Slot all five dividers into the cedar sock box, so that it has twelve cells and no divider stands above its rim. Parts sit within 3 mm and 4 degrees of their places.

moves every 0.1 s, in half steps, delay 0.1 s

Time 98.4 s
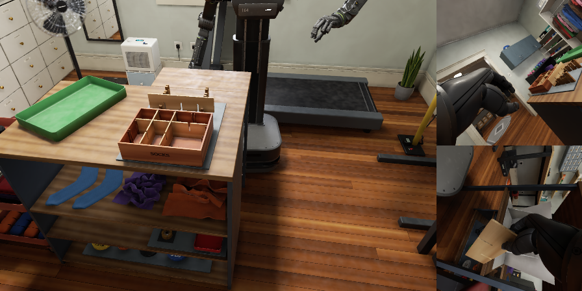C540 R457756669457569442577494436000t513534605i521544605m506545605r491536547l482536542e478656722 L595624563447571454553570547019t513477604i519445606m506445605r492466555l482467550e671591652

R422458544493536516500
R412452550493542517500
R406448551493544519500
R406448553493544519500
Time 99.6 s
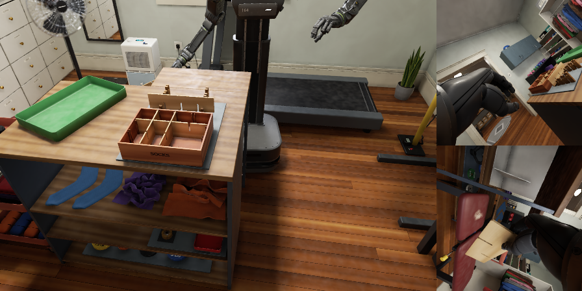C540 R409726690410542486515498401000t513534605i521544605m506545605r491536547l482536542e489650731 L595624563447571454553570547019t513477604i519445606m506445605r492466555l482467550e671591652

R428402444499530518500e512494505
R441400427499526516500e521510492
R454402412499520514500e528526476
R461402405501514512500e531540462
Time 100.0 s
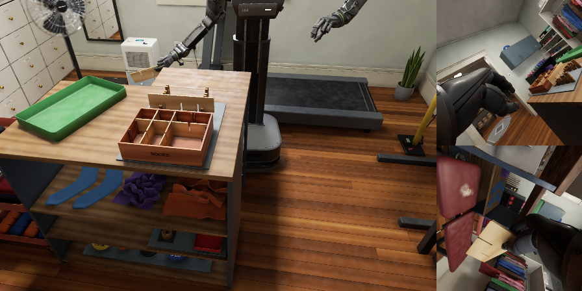C540 R397709680406533501498498400000t513534605i521544605m506545605r491536547l482536542e492650731 L595624563447571454553570547019t513477604i519445606m506445605r492466555l482467550e671591652

R465404401501512512500e526550448
R465404403501512512500
R467404403501512512500
R467404403503512512500e498556422
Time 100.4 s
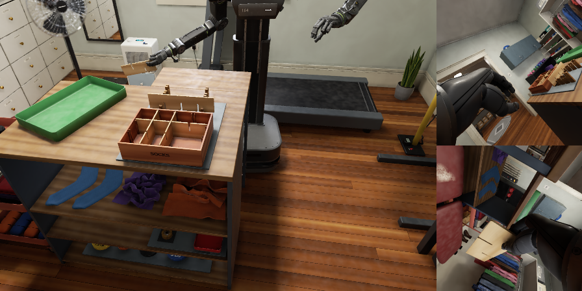C540 R391693663404527508492499400000t513534605i521544605m506545605r491536547l482536542e495659721 L595624563447571454553570547019t513477604i519445606m506445605r492466555l482467550e671591652

R467404403503512512500e480550422
R465404403501512512500e461542427
R465404405501512512500e451538426
R465404405501512512500
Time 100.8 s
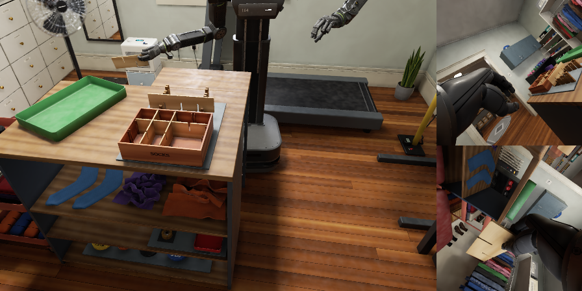C540 R386676647403520515485500401000t513534605i521544605m506545605r491536547l482536542e490667708 L595624563447571454553570547019t513477604i519445606m506445605r492466555l482467550e671591652

R467404405501512512500
R467404403501510510500
R473404404501508510500
R479402404501506510500
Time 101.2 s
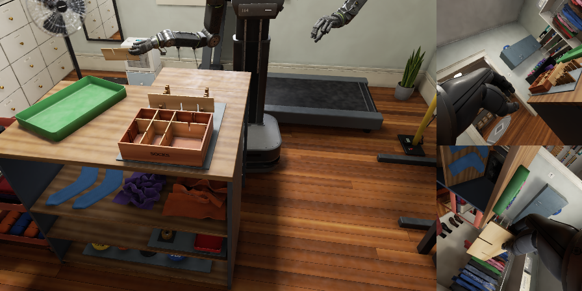C540 R380660630403514521479500402000t513534605i521544605m506545605r491536547l482536542e480672691 L595624562447571454553570547019t513477604i519445606m506445605r492466555l482467550e671591652

R491402403501500508500
R503402404501494508500 L500498502
R519404407500486506500
R537408411500478504500
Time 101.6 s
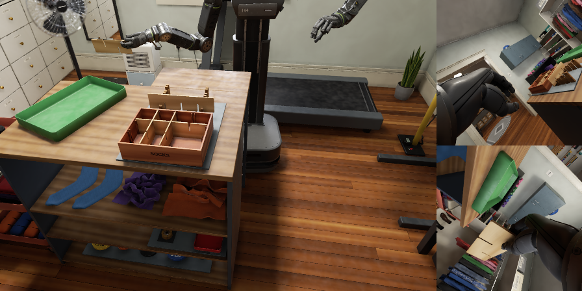C540 R380643613402509520480500402000t513534605i521544605m506545605r491536547l482536542e469671677 L595624562447571454553570547019t513477604i519445606m506445605r492466555l482467550e671591652

R556414416500468502500
R570420421500462500500
R580430422500456498500
R584440420500452494500
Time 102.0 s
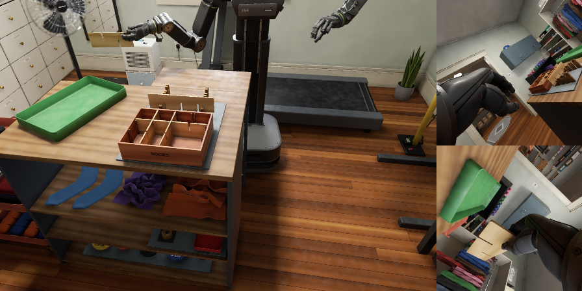C540 R391629598400509500500499400000t513534605i521544605m506545605r491536547l482536542e460668674 L595624562447571454553570547019t513477604i519445606m506445605r492466555l482467550e671591652

R583452414501450492500
R577460406501450490500e450470466
R572470397501452486500
R566478391503452484500
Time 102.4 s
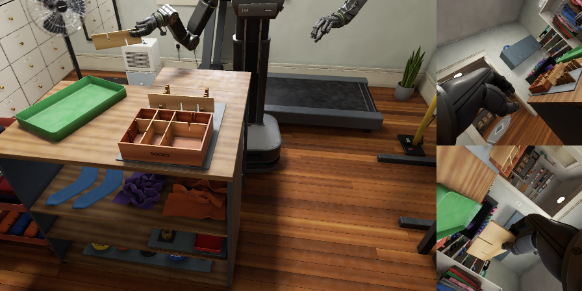C540 R404622581405514473527500404000t513534605i521544605m506545605r491536547l482536542e452663668 L595624562447571454553570547019t513477604i519445606m506445605r492466555l482467550e671591652

R561488384503454482500
R555496382503454480500
R551502380506456478500e467456429
R547504377506456478500e474454426
